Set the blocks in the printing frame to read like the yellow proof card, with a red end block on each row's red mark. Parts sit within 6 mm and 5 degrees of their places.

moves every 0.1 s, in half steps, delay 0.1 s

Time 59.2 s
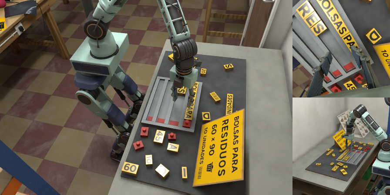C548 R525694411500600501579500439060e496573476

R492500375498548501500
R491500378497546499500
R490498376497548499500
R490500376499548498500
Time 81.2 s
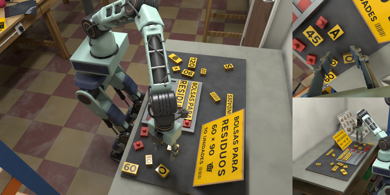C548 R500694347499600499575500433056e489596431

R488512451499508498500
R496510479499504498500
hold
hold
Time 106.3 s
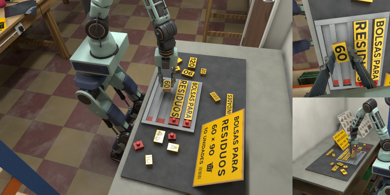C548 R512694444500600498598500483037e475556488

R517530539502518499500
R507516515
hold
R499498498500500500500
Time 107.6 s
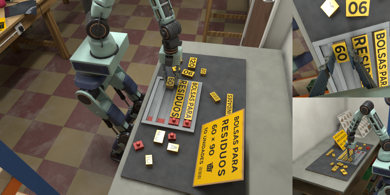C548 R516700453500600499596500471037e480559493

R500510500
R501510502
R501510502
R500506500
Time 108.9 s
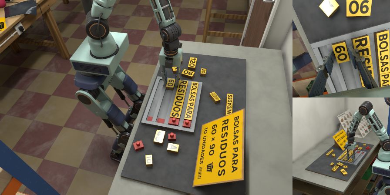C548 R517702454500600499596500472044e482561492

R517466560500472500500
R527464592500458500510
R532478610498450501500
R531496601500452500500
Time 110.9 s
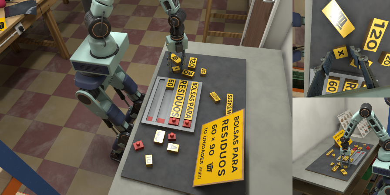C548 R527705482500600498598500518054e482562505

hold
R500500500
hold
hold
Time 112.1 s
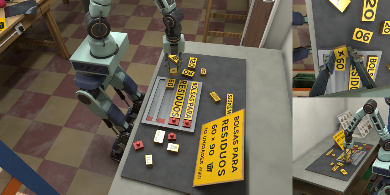C548 R520693463501600500600499496037e474556497

R468500394498534501500
R475520416498526501500
R484532441498518501500
R492532469497510499500
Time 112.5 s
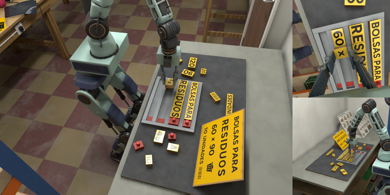C548 R513694443500600500597500474037e476557489

R496526490
R497514499
hold
hold
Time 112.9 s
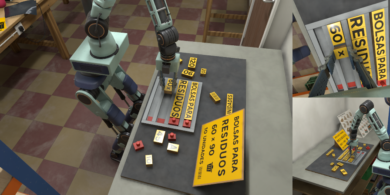C548 R512699440500600499596499471037e481560487

R502504503
R503510508
R503512508
R502512506
R499512503
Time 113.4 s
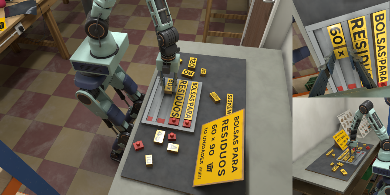C548 R513700442500600499596499471037e482560487

R501512502
R501508502
R500506500
hold
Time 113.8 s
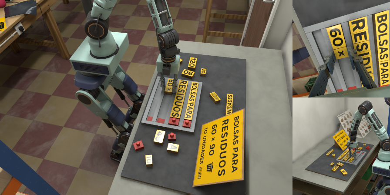C548 R513703442500600499596499471037e483561486

hold
R500500500
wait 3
R500500500500500500510
R500500500500500500507
hold
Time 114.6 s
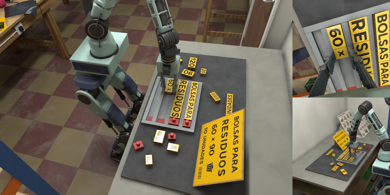C548 R513703442500600499596499471040e483561486

hold
R500496500
R500488500
R501476502500498500500
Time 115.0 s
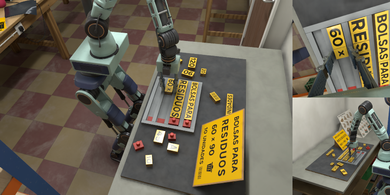C548 R513702442500600499596499471044e483561486

R503466505500494500500
R512466516500482500510
R530476533500458500500
R548488553500434500500
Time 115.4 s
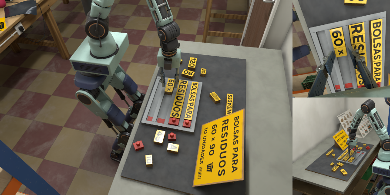C548 R515695445501600499598499482048e478558488

R557496563498418501500
R561500570498412501500
R563502573501408502500
R561502570501412502500
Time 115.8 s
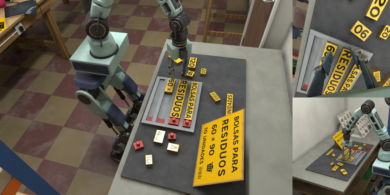C548 R528695459500600498590500543054e478558492

R557506563500420500500
R545510552502436499500
R529512534502460499500
R514510515502482499500
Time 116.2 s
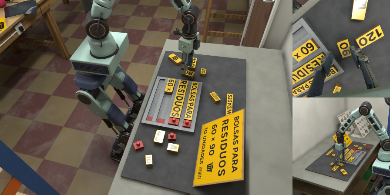C548 R540696471500600499554501584054e483561493

hold
hold
R499498498499500498500
hold
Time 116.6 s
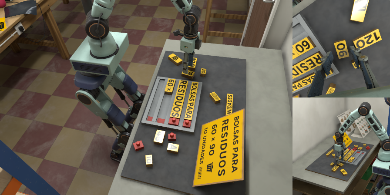C548 R541697472500600499550501586054e484562493

R500500500500500500500
R502506499
R504518500
R504528500
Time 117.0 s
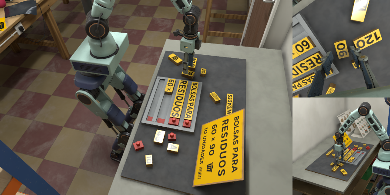C548 R541698472500600499550501587054e485562493

R503532501
R501530502
R500520500
R499510498499500498474
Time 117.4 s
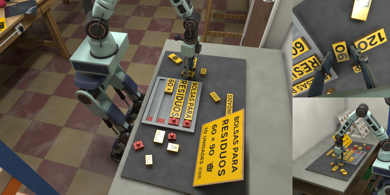C548 R541705472500600499550501587054e490566493

hold
R500500500
hold
hold
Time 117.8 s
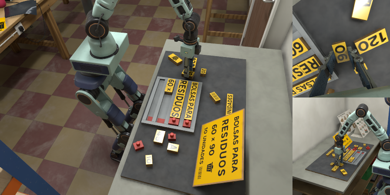C548 R541705472501600498550501587037e490566493

hold
R498494497500496500500
R494482490500488500500
R482464476501470502500
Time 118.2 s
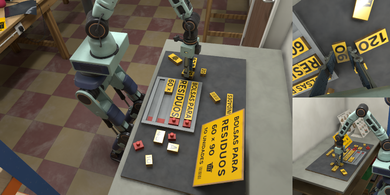C548 R541704472501600498548501588037e489565493

R463448453501442502500
R450442432500420500500
R441452419498406501500
R441470414499400503500
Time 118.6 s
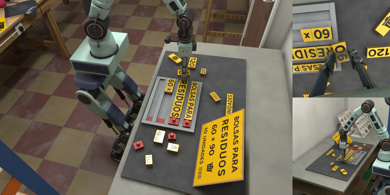C548 R532693460502600499502501600037e479559485

R441488414499398503500
R439498415499398503500
R440500417498400501500
R443508422498406501500
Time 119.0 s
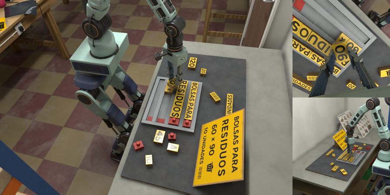C548 R519691442501600499432501573037e469555474

R454522435498422501500
R468534454498446501500
R485534476498472501500
R495526492e518510491
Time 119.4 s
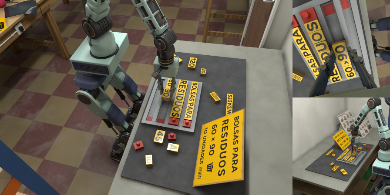C548 R509696430500600499405501531037e466556465

R500512500500498500500
hold
hold
hold
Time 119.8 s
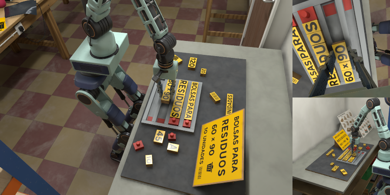C548 R509699429500600499404501529037e468558463

R503500508
R505502511
R504506510
R502510506
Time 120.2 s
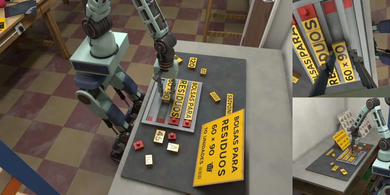C548 R510699431500600499404501529037e468558463

R500510504
R501510502
R500512500
R500512500
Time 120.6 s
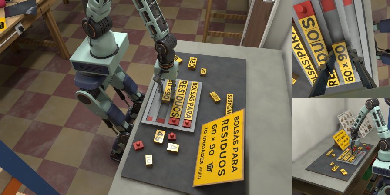C548 R510701431500600499404501529037e470559463

R498508501
R500504500
hold
hold
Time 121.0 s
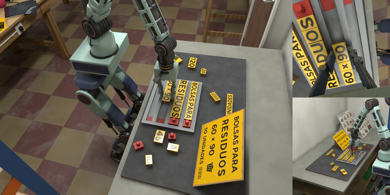C548 R510703431500600499404500529037e471559462

R500500500
hold
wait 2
R500500500500500500510
R500500500500500500507
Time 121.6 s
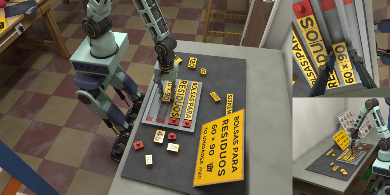C548 R510703431500600499404501529037e471559462

hold
hold
R500496500
R501488502
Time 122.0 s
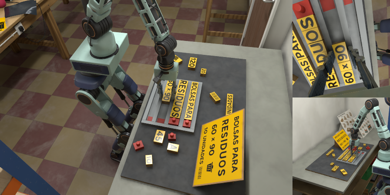C548 R510703431500600499404501529044e471559462

R502478511500508500500
R507468529500524500500
R512464552500546500510
R516476577500568500500
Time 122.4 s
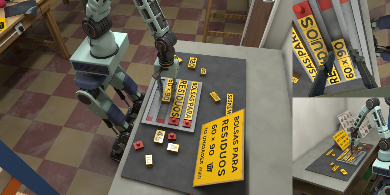C548 R511698434501600499407501537044e468557466

R521490596500584500500
R522498602500590500500
R522500605500592500500
R522502605502592499500
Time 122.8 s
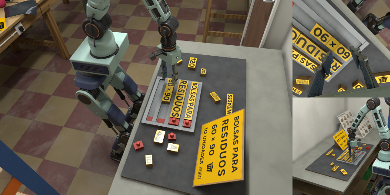C548 R515695453500600498443501582054e468554479

R522502605502592499500
R522502605502594499500
R522502605502594499500
R522500605502592499500
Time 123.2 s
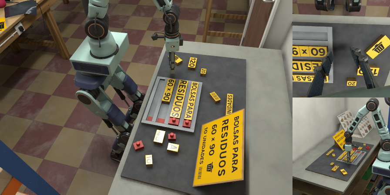C548 R520695476501600498509502600054e469554491

R522502602502590499500e509510563
R521506596502584499500
R518510576502568499500
R510512546502542499500
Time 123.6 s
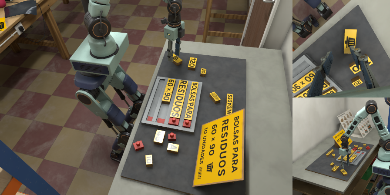C548 R526696498500600498569501573054e471556504

R505510523502522499500
R500506507
hold
R500500500
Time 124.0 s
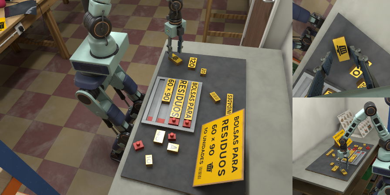C548 R527698505501600499582500557054e473558509

hold
R502504499
R503516498
R503526498
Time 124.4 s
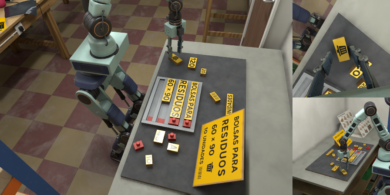C548 R527698505501600499582500557054e473558509

R503530498
R502528499
R500518500
R500510500500500500474
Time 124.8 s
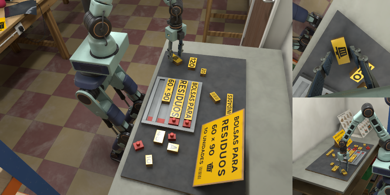C548 R528704504501600499582500557054e478561510

hold
hold
hold
hold
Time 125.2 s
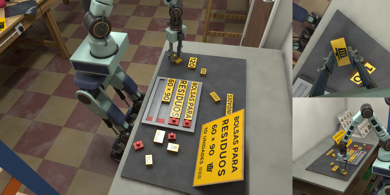C548 R528705504501600499582500557037e480561510

hold
R498494497500498500500
R497482488500492500500
R492468469500478500500
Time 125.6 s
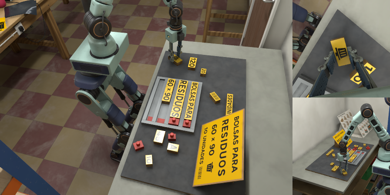C548 R528705504501600499582500557037e479561509

R485452436501454502500
R479446407501436502500
R474450388500424500500
R473464382498418501500
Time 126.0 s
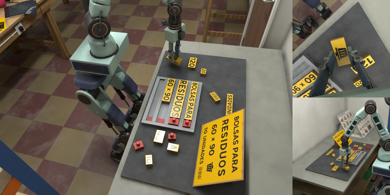C548 R525696491501600500560500580037e471555499

R472482378497414502500
R473496380498416501500
R472500381498414501500
R470500379498414501500
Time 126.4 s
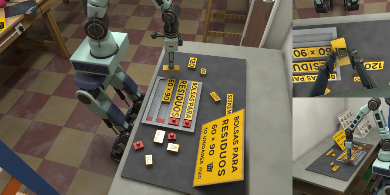C548 R518691465501600500502500600037e466552486

R472502381498416501500
R472502378498414501500
R471500376497414499500
R472500381497416499500
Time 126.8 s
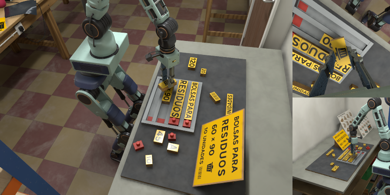C548 R510691435500600500434500575037e465554470

R476502395498424501500
R481510415498438501500
R487524446499460498500
R494532475499482498500
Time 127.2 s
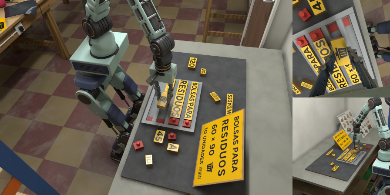C548 R505692416500600500407500537037e465557461

R499532491
R500524500498498501500
R501510502
hold
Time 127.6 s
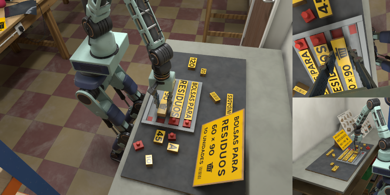C548 R504698412500600499404500529037e468560456

R500500500
hold
R499502503
R500506504
R503510508
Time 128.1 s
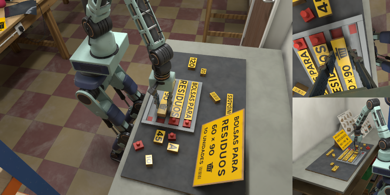C548 R504699413500600499404500529037e468560456

R502512506
R500512504e512506500
R501512502502500499500e511506498
R501510502e507506496
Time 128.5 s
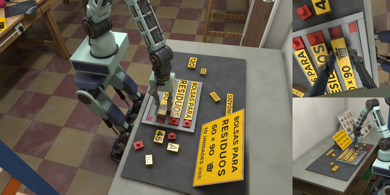C548 R505702414500600499404500529037e470561456

R500508500e502504496
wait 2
R500502500500500500510
R500502500500500500507
hold
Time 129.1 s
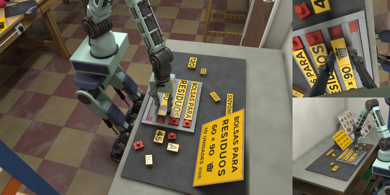C548 R505703414500600500404500529037e471562455

hold
hold
hold
hold
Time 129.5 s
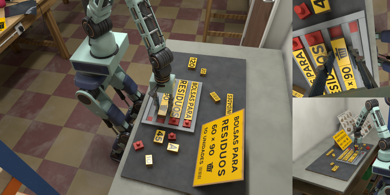C548 R505703414500600500404500529044e471562455

R500488500
R498476497500502500500
R486464478500514500500
R469460451500530500492
